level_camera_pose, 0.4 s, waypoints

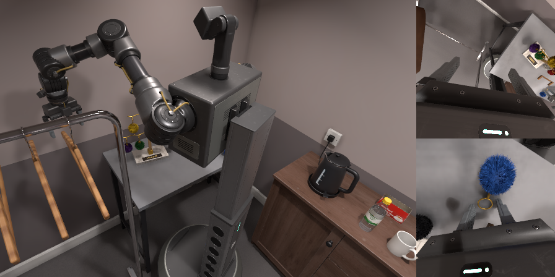R 189 1016 1239, -2 100 -7, -28 -8 -96, 46. L -518 627 819, 0 100 0, 57 0 82, 110. Base. Camera 1038, 6 60 79, 99 -10 0
R547754560498600493472492404046 L370657455500600500557500582110 B500500500

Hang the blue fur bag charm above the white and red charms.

R547756560498600493472493404046
